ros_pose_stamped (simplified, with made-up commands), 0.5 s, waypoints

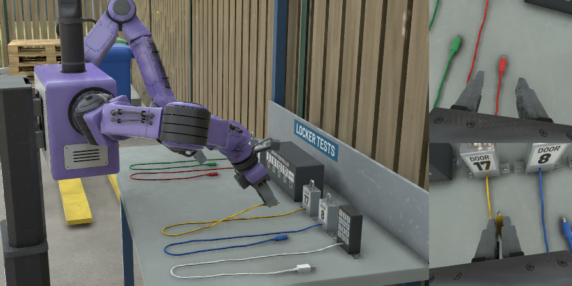R 503 -267 942, 53 -1 -85, -3 -100 -1, 11. L 455 148 950, 54 -5 -84, -9 -100 0, 52. Base. Camera -169 -1589 1506, 35 90 -27, 93 -36 0
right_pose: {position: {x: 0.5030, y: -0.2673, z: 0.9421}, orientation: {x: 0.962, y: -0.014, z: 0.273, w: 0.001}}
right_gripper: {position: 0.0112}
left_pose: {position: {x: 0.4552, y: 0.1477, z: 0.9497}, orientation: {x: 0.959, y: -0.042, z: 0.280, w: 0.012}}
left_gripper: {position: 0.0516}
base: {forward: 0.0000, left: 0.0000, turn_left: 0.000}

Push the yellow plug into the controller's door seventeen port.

right_pose: {position: {x: 0.5739, y: -0.0773, z: 0.9462}, orientation: {x: 0.960, y: -0.064, z: 0.272, w: 0.013}}
right_gripper: {position: 0.0000}
left_pose: {position: {x: 0.4562, y: 0.1485, z: 0.9493}, orientation: {x: 0.959, y: -0.042, z: 0.280, w: 0.012}}
